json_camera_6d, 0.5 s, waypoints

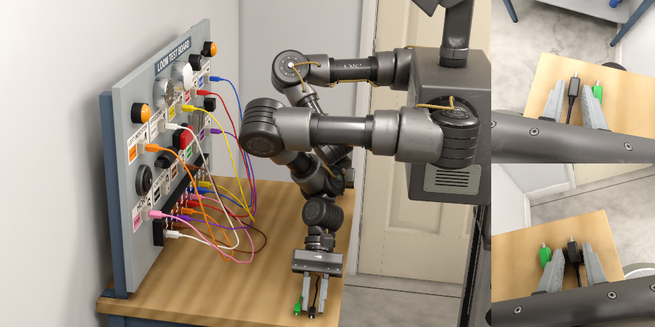R 268 80 2069, 13 43 89, 98 8 -19, 27. L 147 313 1513, -14 94 -32, -98 -8 18, 24. Base. Camera 890, 0 -92 -39
{"right": {"position": [0.268, 0.080, 2.069], "rotation": [0.155, -0.897, 0.414, 0.979, 0.083, -0.187], "gripper": 0.027}, "left": {"position": [0.147, 0.313, 1.513], "rotation": [-0.147, -0.337, -0.930, -0.980, -0.081, 0.184], "gripper": 0.024}, "base": [0.000, 0.000, 0.000]}

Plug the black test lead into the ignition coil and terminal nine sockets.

{"right": {"position": [0.267, 0.073, 2.063], "rotation": [0.154, -0.897, 0.414, 0.979, 0.082, -0.187], "gripper": 0.000}, "left": {"position": [0.148, 0.305, 1.512], "rotation": [-0.148, -0.337, -0.930, -0.980, -0.078, 0.184], "gripper": 0.000}, "base": [0.000, 0.000, 0.000]}
